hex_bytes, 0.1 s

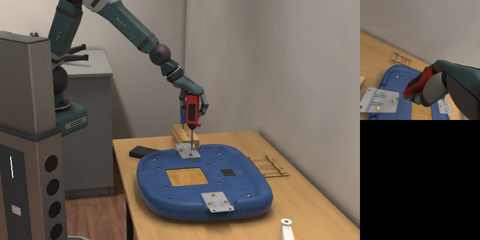R 61 548 1600, 3 100 2, 97 -3 -23, 36, tips 15 21 124, 21 70 125, 4 72 125. Base. Camera 787, 1 34 94, 100 -3 0

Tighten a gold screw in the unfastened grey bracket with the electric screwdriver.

8077F1827800800800C9B800800800800800800800800800800800800
